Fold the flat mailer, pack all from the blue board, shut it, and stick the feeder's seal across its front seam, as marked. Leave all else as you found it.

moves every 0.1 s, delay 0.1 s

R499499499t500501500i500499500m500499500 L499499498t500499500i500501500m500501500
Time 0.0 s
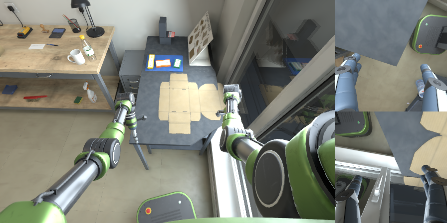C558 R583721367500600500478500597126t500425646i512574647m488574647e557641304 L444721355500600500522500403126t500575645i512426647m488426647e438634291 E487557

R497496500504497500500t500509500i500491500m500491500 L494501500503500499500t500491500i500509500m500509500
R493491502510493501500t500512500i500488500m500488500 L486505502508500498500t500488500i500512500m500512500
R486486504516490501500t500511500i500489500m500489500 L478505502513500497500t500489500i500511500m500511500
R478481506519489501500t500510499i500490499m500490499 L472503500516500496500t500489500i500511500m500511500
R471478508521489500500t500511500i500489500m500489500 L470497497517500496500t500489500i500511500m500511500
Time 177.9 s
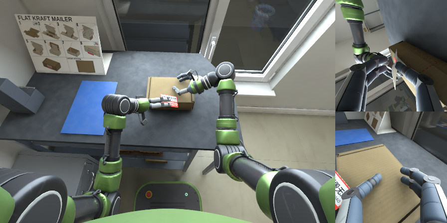C560 R506655378431551551549483585040t500471646i512528647m488528646e550647283 L492651346590532529458584535016t500517645i512484647m488484647e438656246 E500560

L500523500
L500515500
hold
hold
hold
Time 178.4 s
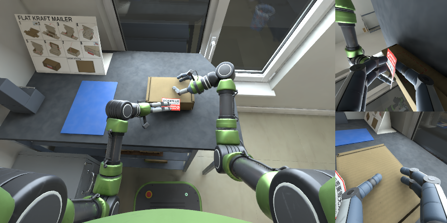C560 R506655378431551551549483585040t500471646i512528647m488528646e550647283 L492659346590532530459584535016t500517645i512484647m488484647e437656243 E500560

hold
hold
Rt500488501
B499498500
B494489500
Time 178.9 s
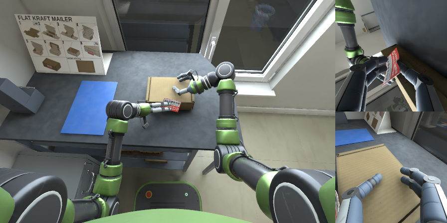C560 R506655378431551551549483585040t500471646i512528647m488528646e550647283 L492660346590532530458584535016t500517645i512484647m488484647e437656243 E500560

B487475500
Lt500501501 B481462499
B478456498
Rt500492501 B480459498
Rt500494501 B485471499
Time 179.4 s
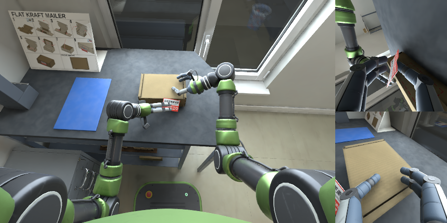C560 R507655378431551551550483585044t500466646i512528647m488528646e551648282 L493659345590532530459584536016t500518646i512484647m488484647e439656242 E500560

Rt500497501 B493487500
Rt500498501 Lt500499499 B491498500
Rt500500501 L493501502 B479500500
Rt500499501 B462497501
B450494502
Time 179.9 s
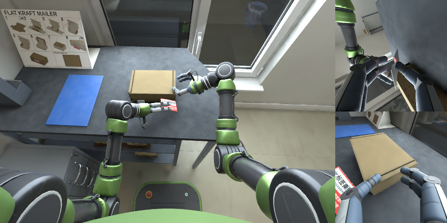C561 R507656377431552550549483585039t500472645i512528647m488528646e550647280 L492660345590532529459584535016t500517646i512484647m488484647e438656240 E500560

B443492501
Rt500489502 B443492500
Rt500498500 B450493500
Rt500503499 B463495500
Rt500505499 B479497500
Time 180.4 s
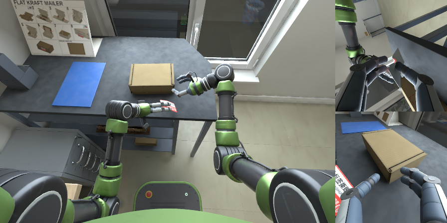C560 R506657378432553551549482585045t500466647i512528647m488528646e549648283 L491659346590532530458584536016t500517645i512484647m488484647e437656244 E500560

Rt500504499
hold
Lt500501500
hold
hold
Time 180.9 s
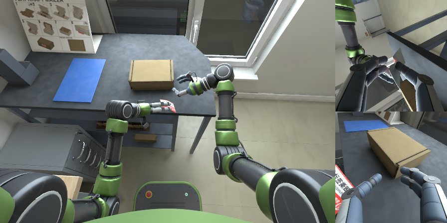C560 R506658377432553550549482585040t500470646i512528647m488528646e550648280 L492660345590532530458584535016t500517645i512484647m488484647e437656241 E500560

hold
hold
hold
hold
Lt500499500
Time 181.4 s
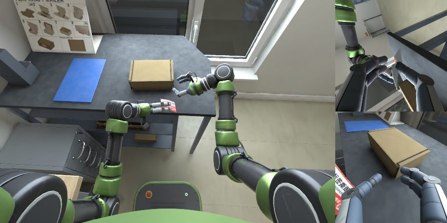C560 R506658378432553551549482585040t500471645i512528647m488528646e549648281 L492659345590532530458584535017t500518645i512484647m488484647e437656242 E500560

hold
hold
hold
hold
hold
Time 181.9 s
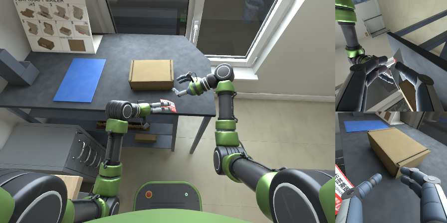C560 R506658377432553551549482585040t500471645i512528647m488528646e549648281 L492659345590532530458584535016t500517645i512484647m488484647e437656242 E500560

hold
R500499499
R499496500t500496500i500504500m500504500 L499496498499500499500t500503501i500498500m500497500
R497484508498502503500t500493500i500507500m500507500 L494483495495498493500
R494472520496504507500i500507500m500507500 L488468492490497485500t500504500
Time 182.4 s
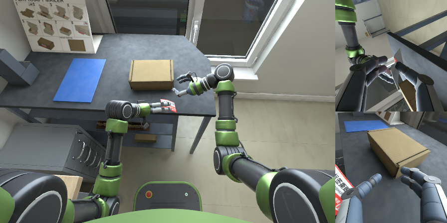C560 R506658378432553551549482585043t500469646i512530647m488530646e549648281 L492659345590532529459584535018t500518646i512483647m488483647e437656242 E500560

R491471538493504510500 L482464489488497476500
R489478553490503511500 L479469488487499470500
R488489563487503510500 L480479489489500469500
R488495567484503508500 L483487491491501472500
R488498562484504505500 L488491494493501477500
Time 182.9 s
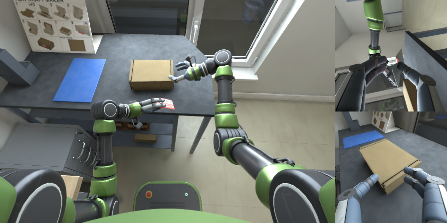C560 R503650394428550548554498584054t500464645i512535646m488535646e550640295 L485648341596507529487597520022t500521646i512482647m488481647e438656241 E500560

R488497554486505502500 L491493496495501483500t500499500
R489495541490505499500 L494495498497501489500
R490494529494504497500 L497497498499501494500
R493495517 Lt500499500
hold
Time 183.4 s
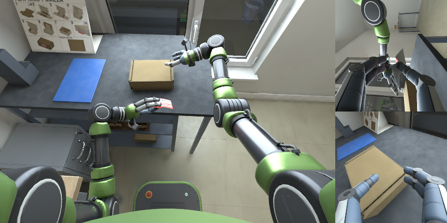C560 R498649413429556543558512580054t500464645i512535646m488535646e548622315 L482645340596490528506599514021t500520646i512482647m488481647e438656239 E500560

hold
hold
hold
R500499499500500499500
hold
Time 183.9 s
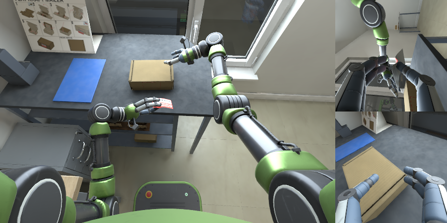C560 R498649414430557543559512580054t500464645i512535646m488535646e548619318 L482645340596490527507599514021t500520645i512482647m488481647e438656239 E500560

hold
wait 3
R501498498 L500499498
hold
hold
hold
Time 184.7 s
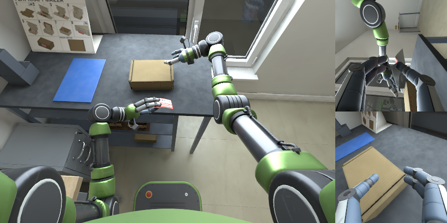C560 R498648414431558543559512580054t500464645i512535646m488535646e548619317 L482645340596490527507599515021t500520645i512482647m488481647e438656239 E500560

L500499499
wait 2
B502500505
B507500519
B514499537
B519499549
B520499549
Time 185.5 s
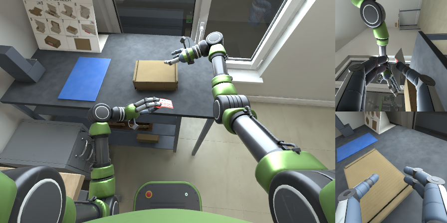C560 R498648415430557543559511580054t500464645i512535646m488535646e547619319 L482645341596490527507599515021t500520645i512482647m488481647e438656240 E500560

B515500537
R500498497 B507500518
hold
hold
hold
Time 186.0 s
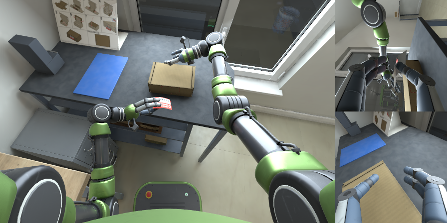C560 R498649413431558543559512580054t500464645i512535646m488535646e548619316 L483645339596490527507599514021t500520645i512482647m488481647e439656238 E500560

hold
hold
hold
hold
hold
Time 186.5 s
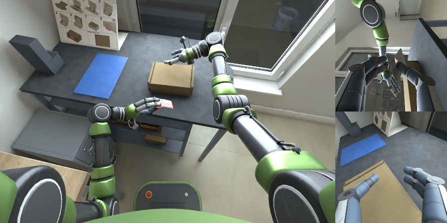C560 R498649414431558543559512580054t500464645i512535646m488535646e548619317 L482645340596490527507599514021t500520645i512482647m488481647e438656239 E500560

hold
hold
hold
hold
hold
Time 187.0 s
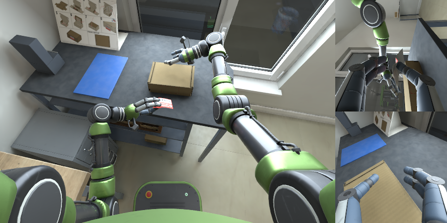C560 R498648414431558543559512580054t500464645i512535646m488535646e548619317 L482645340596490527507599514021t500520645i512482647m488481647e438656239 E500560

hold
hold
hold
R500511500
R500522501
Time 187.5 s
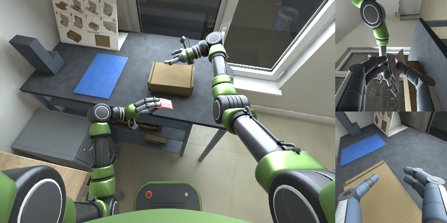C560 R498648414431558543559511580054t500464645i512535646m488535646e548619317 L482645340596490527507599515021t500520645i512482647m488481647e438656239 E500560

R499529500
R499529498
R499521493
R499513490
R498506487
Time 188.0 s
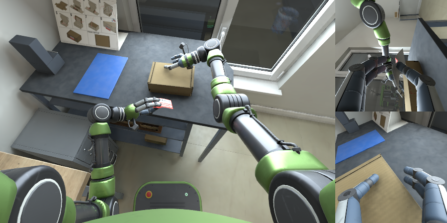C560 R498658414430558543559512580054t500464645i512535646m488535646e547618318 L482645340596490527507599514021t500520645i512482647m488481647e438656239 E500560

R497506483500500500500
R495506477t500497500
R494506471
R492506464m500498500 L500501499
R491505459t500495501m500497500 L500502498
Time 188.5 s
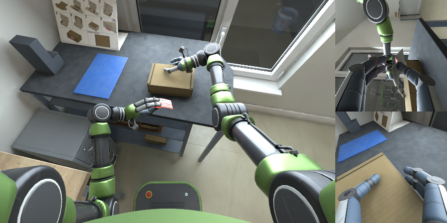C560 R496658409430556544559512580053t500466645i512535646m488538647e547626312 L482645340596490527507599514021t500520645i512482647m488481647e438656239 E500560

R490505456t500494501 L500503497
R490505455 L500503496
R490505455t500493501m500497500 L500504496
R491505457m500497500 L500504496
R492505460 L500504497
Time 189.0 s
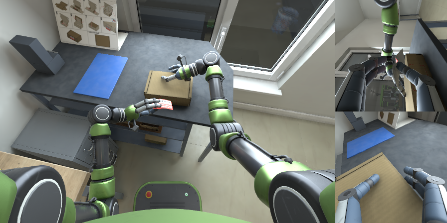C560 R493658395430556544559512580053t500465645i512535646m488536647e546638298 L482646339596490527507599515021t500520645i512482647m488481647e438656238 E500560

R492505463t500494501 L500505497
R493505467 L499510498
R494505472m500498499 L499517498
R495505480t500494501 L500523499
Rt500495501 L500526499
